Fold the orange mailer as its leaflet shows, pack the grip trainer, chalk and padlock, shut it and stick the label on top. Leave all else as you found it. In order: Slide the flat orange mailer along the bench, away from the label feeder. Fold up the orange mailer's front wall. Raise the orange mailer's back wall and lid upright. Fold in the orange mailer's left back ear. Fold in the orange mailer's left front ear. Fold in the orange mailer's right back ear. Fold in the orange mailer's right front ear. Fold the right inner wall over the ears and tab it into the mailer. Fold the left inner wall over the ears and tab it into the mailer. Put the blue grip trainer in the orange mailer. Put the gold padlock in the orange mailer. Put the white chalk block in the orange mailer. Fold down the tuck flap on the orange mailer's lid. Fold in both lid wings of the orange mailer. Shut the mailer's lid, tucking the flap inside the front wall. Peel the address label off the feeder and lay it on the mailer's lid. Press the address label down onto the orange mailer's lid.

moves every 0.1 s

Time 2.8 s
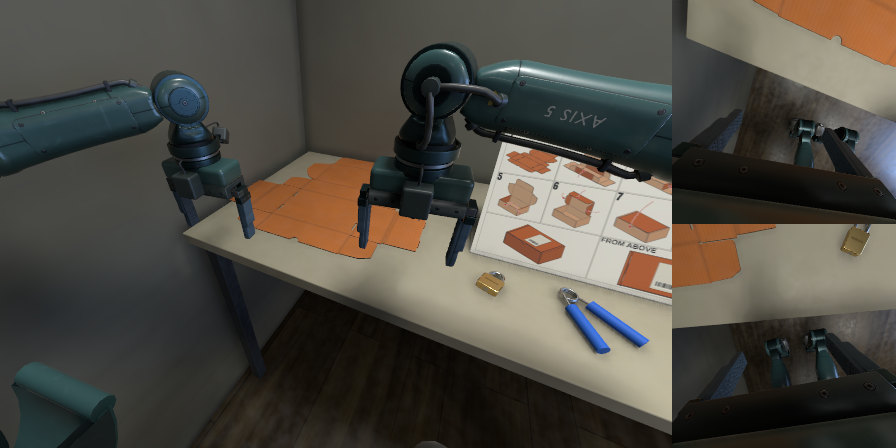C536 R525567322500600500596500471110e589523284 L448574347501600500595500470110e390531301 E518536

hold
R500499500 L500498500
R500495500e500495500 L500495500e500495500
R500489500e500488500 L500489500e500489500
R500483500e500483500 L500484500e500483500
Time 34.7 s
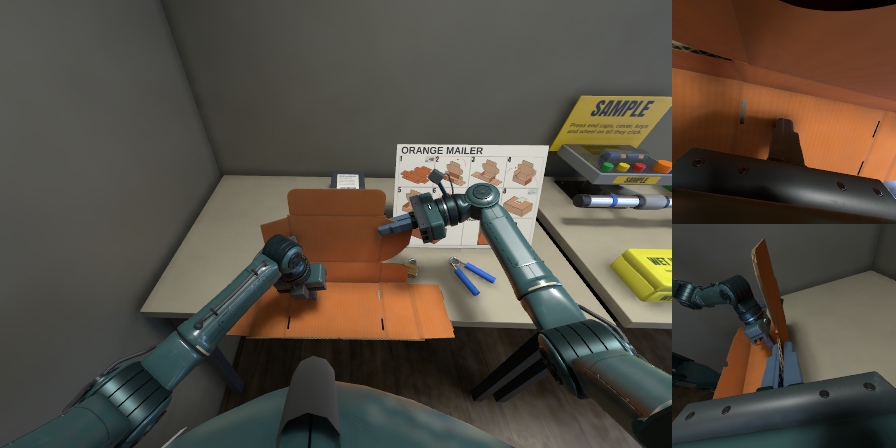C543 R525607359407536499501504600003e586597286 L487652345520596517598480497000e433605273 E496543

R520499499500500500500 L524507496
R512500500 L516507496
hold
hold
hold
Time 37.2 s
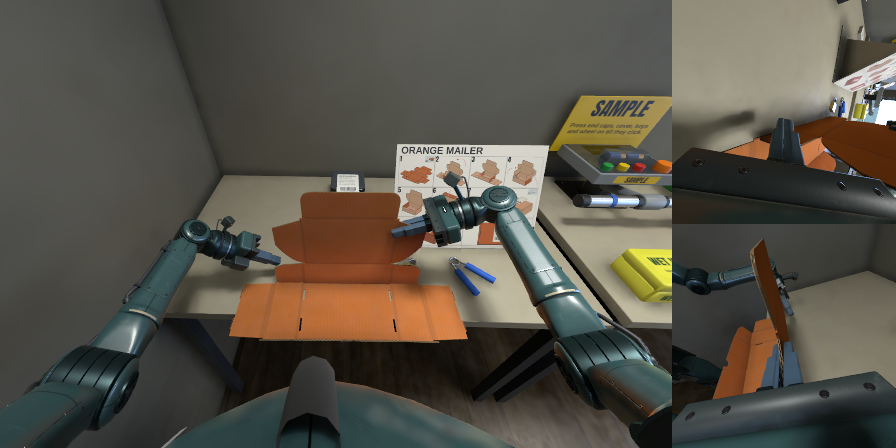C543 R531607357407536500501503600003e589597283 L463643364574564522567426488000e421599277 E496543

L509517478503498503500
R499509497 L506506464504498507500
L512500458503497515500
L523498461501497521500
L535497471500497522500
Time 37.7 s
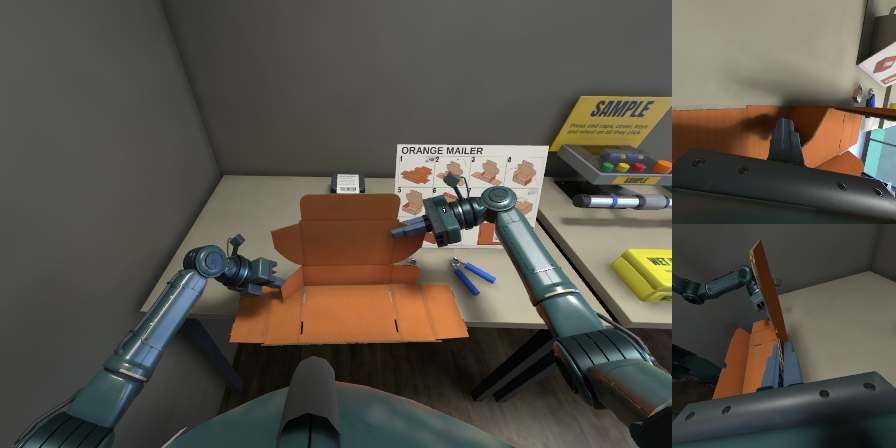C543 R531607357407536499500502600003e589597283 L471645346556578528583445489000e418608260 E496543

L540498483500497521500
L544499498501496518500
L542500510503496515500
L534500516503498512500
L523500517502499510500
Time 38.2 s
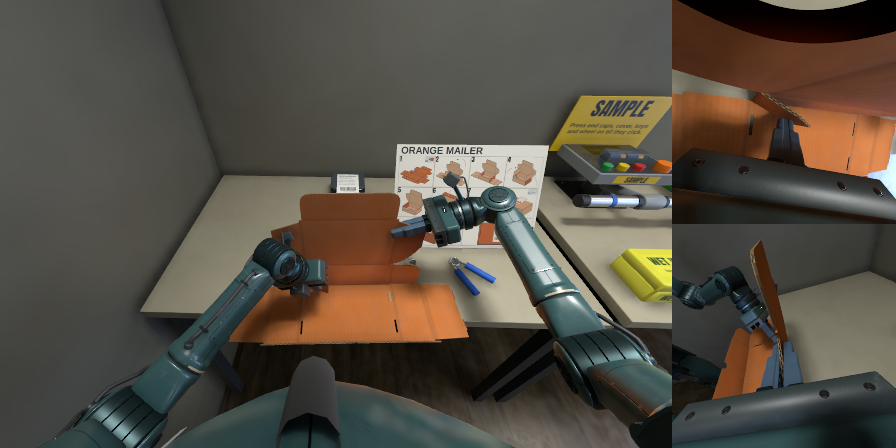C543 R531607357407536500501503600003e589597283 L490645348529590533596472493000e432609267 E496543

L511500511501499506500
L504501504
hold
hold
hold
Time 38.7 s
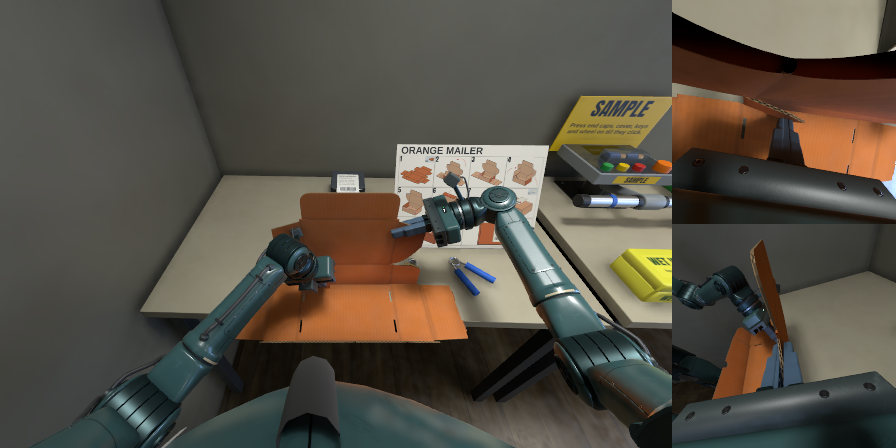C543 R531607357407536500501502600003e589597283 L492645350526591534597475493000e435608270 E496543

hold
hold
L500501501
L500501502
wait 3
L494501490499500497500
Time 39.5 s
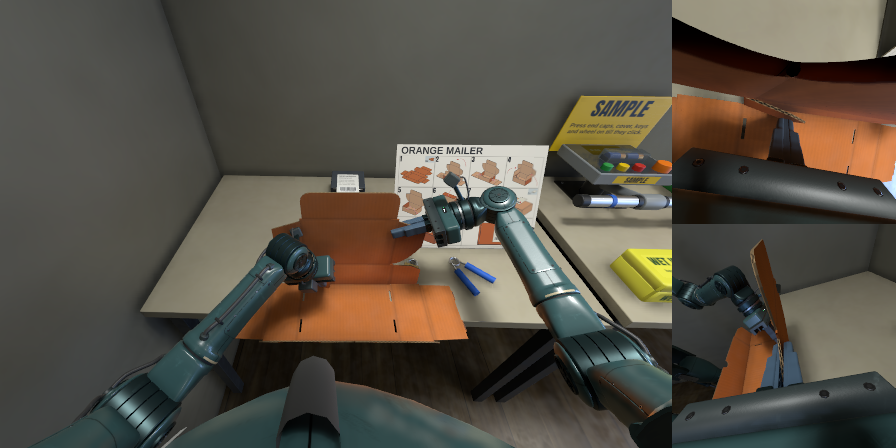C543 R531607357407536500501503600003e589597283 L492645350526591534597475493000e435607270 E496543

L488501480499501495500
L478501471500501495500
L472500468500501496500
L463499472499501497500
L456498480498501498500
